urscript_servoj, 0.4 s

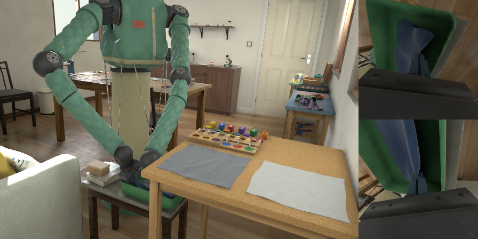R joints 56 38 -115 79 -80 38 -4, 576 -210 466, -25 34 -91, 52 -74 -42, 3. L joints 52 -14 -108 25 76 -78 -94, 710 -131 481, -25 35 -90, 52 -74 -43, 2. Torso joints 758. Base. Camera 1707 -587 1151, -84 46 -28, 46 89 5
servoj([0.9725, 0.6552, -2.0142, 1.3814, -1.3968, 0.6571, -0.0688]) # right
rq_move(248) # right
servoj([0.9009, -0.2442, -1.8922, 0.4412, 1.3254, -1.3694, -1.6479]) # left
rq_move(250) # left
set_torso([0.758])
set_base([0.000, 0.000, 0.0000])

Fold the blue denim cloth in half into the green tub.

servoj([0.9704, 0.6540, -2.0116, 1.3754, -1.3923, 0.6595, -0.0756]) # right
rq_move(255) # right
servoj([0.8961, -0.2573, -1.8920, 0.4150, 1.3242, -1.3667, -1.6595]) # left
rq_move(254) # left
set_base([0.000, 0.000, 0.0002])
